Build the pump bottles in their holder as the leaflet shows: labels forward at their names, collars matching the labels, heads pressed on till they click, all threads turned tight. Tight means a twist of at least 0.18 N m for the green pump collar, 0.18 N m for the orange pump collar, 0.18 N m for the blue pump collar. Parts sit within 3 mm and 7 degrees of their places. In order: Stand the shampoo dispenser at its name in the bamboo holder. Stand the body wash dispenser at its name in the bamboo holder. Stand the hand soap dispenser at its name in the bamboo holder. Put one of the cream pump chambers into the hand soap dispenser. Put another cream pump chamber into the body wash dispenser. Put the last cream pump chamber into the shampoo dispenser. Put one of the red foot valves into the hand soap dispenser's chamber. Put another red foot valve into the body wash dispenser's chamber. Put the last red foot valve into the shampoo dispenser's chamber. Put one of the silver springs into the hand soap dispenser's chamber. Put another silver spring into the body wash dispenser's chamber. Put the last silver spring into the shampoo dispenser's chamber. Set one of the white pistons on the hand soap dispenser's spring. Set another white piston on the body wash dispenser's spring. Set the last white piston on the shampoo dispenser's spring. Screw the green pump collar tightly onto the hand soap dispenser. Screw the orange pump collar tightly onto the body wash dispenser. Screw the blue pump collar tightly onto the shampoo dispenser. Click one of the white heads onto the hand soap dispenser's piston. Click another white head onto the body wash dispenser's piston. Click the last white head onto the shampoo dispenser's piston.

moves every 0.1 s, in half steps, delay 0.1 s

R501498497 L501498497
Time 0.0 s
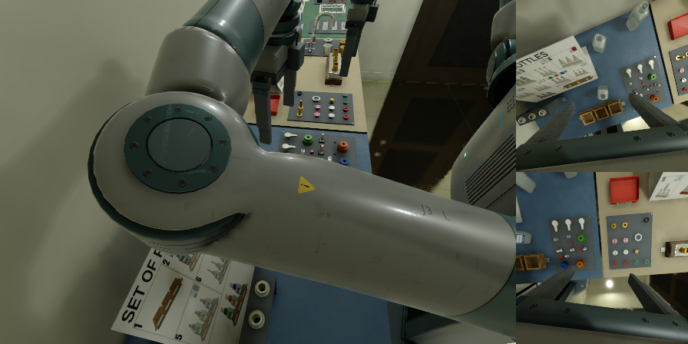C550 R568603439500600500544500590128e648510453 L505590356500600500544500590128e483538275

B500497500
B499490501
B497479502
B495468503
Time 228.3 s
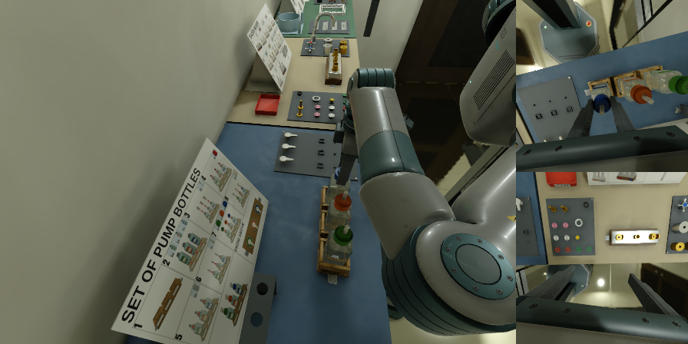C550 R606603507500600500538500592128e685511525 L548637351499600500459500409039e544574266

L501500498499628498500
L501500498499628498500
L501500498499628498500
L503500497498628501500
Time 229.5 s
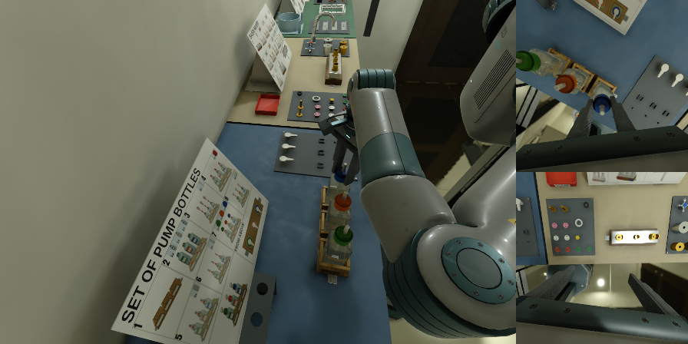C550 R606603507500600500538500592128e685510525 L548637351500600501465499594039e544575265

L501500498498628501500e496500507
L501500498498628501500
L501498498498628501500
L501498498498604501500
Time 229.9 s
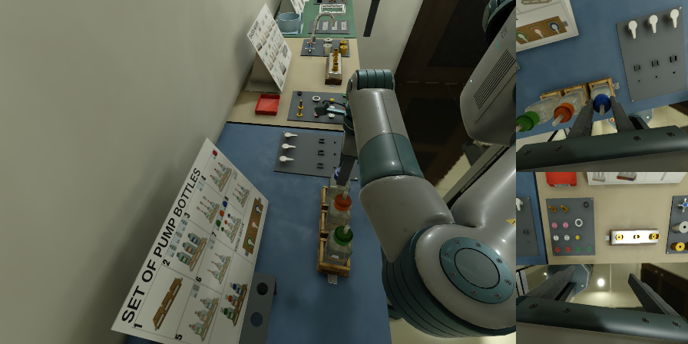C550 R606603507500600500538500592128e685510525 L548638351500600501541499591039e544576266

L501498498498564501500
hold
hold
hold
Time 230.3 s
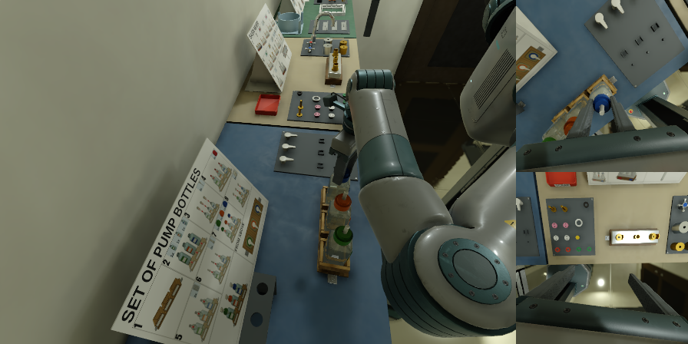C550 R606603507500600500538500592128e685510525 L548638351500600501571499570039e544576266

hold
L501498498498502501513
hold
hold
hold
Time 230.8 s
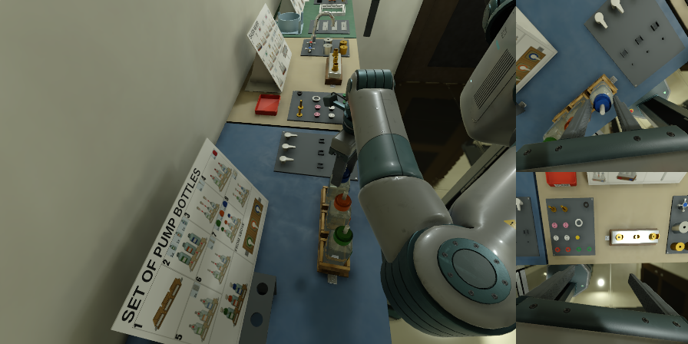C550 R606603507500600500538500592128e685510525 L548638350500600500571500570052e544576266

L502496499
L502494499
L502478499
L502456499
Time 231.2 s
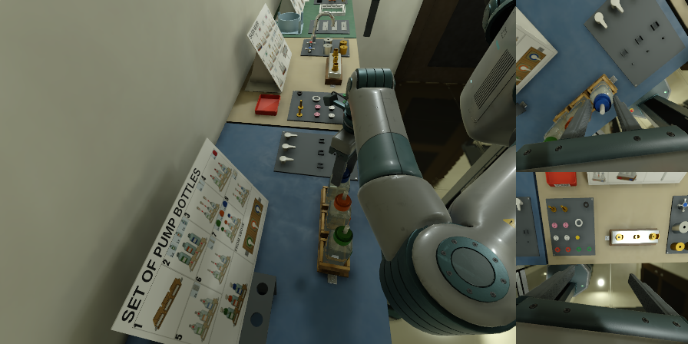C550 R606603507500600500538500592128e685510525 L548637350500600500572500570052e544576266

Re495500497 L501432502501498502500e495462506
L498416507500496500500e491456513
L487420518500492500500e484458525
L473440535500490500500e474472541
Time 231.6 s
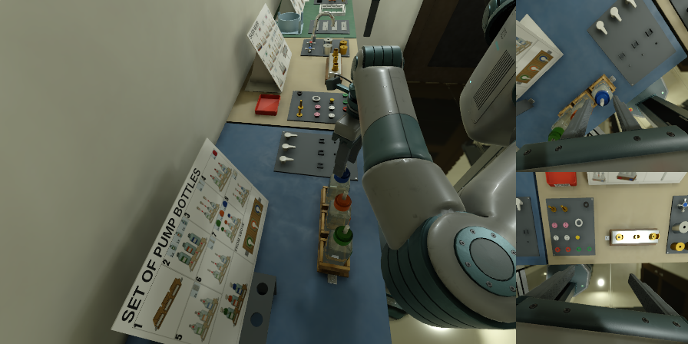C550 R606603507500600500538500592128e685510525 L548625351500600500571500571052e543571267

L458474556500486500500e464488556
L445508574500480500500e457502573
L435538584500476500500e455518582
Re497506505 L435560584500472500500e459528581
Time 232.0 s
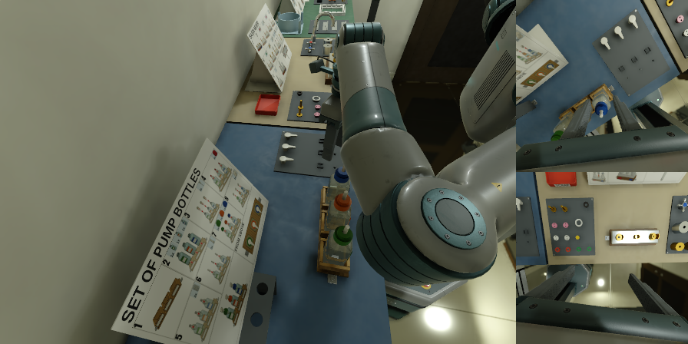C550 R606603507500600500538500592128e685510525 L540622362500600500563500577052e538567276

L438574581501470502500
L441582578501468502500
L441584576501468504500
L440586574501470502500
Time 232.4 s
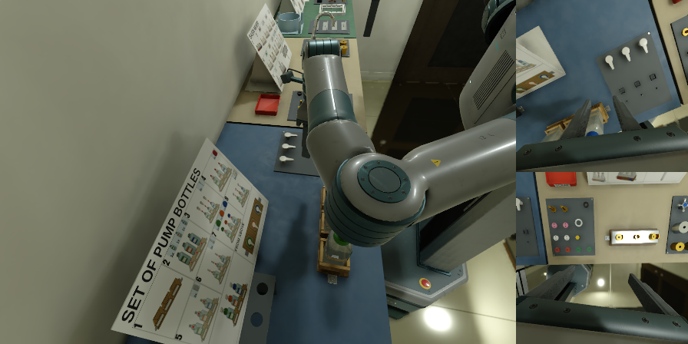C550 R606603507500600500538500592128e685511526 L527636378501600499546500589052e530575293

L442588573501470502500
L442588573502472501500
L447590568503474503500
L454594557501478504500
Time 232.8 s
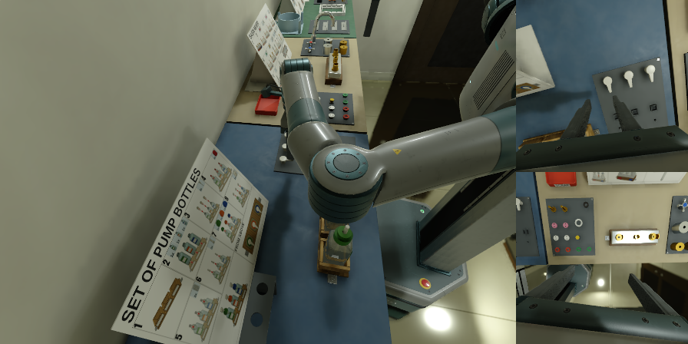C550 R606603507500600500538500592128e685511526 L518650389501600499532500595052e527581304

L468590541501484504500
L481578522
L494556508
L500532500502498501500
